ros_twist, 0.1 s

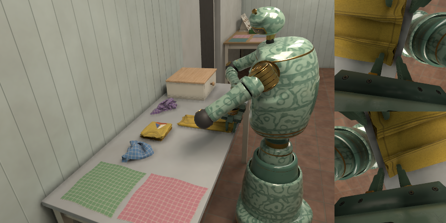R 254 -54 795, 8 9 -99, 100 0 8, 32. L 251 58 795, 9 -8 -99, -100 1 -9, 31. Base. Camera -34 1335 1558, 43 -79 -43, -90 -43 -9

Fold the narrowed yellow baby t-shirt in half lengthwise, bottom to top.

right_twist: {linear: {x: 0.000, y: 0.000, z: 0.000}, angular: {x: 0.00, y: 0.00, z: 0.00}}
right_gripper: {position: 0.033}
left_twist: {linear: {x: 0.000, y: 0.000, z: 0.000}, angular: {x: 0.00, y: 0.00, z: 0.00}}
left_gripper: {position: 0.031}
cmd_vel: {linear: {x: 0.000, y: 0.000}, angular: {z: 0.00}}
